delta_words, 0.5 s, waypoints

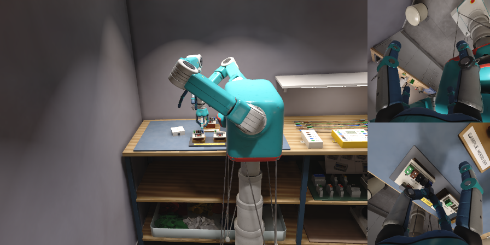R 74 744 1789, 0 100 0, 99 0 -11, 4, tips 0 -8 121, 76 0 121, 0 10 122, -76 0 122. L 21 438 1316, -6 87 -49, 10 50 86, 126, tips 0 73 123, 73 0 123, 0 -73 123, -73 0 123. Base. Camera 864, -3 37 93, 100 7 0

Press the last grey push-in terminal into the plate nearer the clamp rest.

R right 0 tipaway 0 close 4t500532469i500500500m500457446r500500500 L right 1 B390501497
